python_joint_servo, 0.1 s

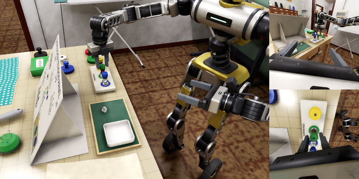R joints 64 51 -56 85 -107 101 126, 495 -330 85, 0 0 -100, -99 15 0, 35. L joints 12 29 -1 111 -75 68 -64, 433 121 181, 27 -96 -7, -96 -25 -14, 110. Torso joints 448. Base. Camera 973 441 656, -52 -58 -63, -75 66 2
right.servo_j([1.116, 0.892, -0.976, 1.483, -1.874, 1.770, 2.198])
right.gripper.move(0.035)
left.servo_j([0.207, 0.513, -0.023, 1.939, -1.307, 1.184, -1.118])
left.gripper.move(0.110)
torso.move(0.448)
base.move(0.000, 0.000, 0.000)

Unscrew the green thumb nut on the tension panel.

right.servo_j([1.094, 0.883, -0.940, 1.484, -1.892, 1.785, 2.629])
right.gripper.move(0.019)
